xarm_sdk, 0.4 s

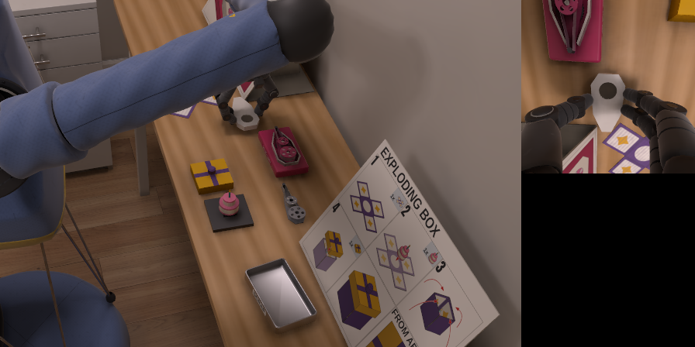R 605 148 36, 0 0 -100, -100 -10 0, 47, tips 0 -36 176, 15 34 178, -15 33 178. Base. Camera 289 -1235 1239, 18 68 -71, 98 -20 6
arm.set_servo_cartesian([604.6, 148.0, 36.3, 179.8, -0.3, -84.5])
arm.set_gripper_position(263)
arm.move_thumb(0.0, -36.3, 176.1)
arm.move_index(15.2, 33.7, 177.9)
arm.move_middle(-15.2, 32.9, 177.5)
base.move(0.0, 0.0, 0.0)

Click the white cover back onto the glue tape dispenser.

arm.set_servo_cartesian([622.9, 111.9, 80.8, 179.7, -0.3, -84.5])
arm.set_gripper_position(180)
arm.move_thumb(0.0, -16.8, 171.0)
arm.move_index(15.2, 17.0, 173.8)
arm.move_middle(-15.2, 18.2, 173.6)
base.move(0.0, 0.1, 0.0)
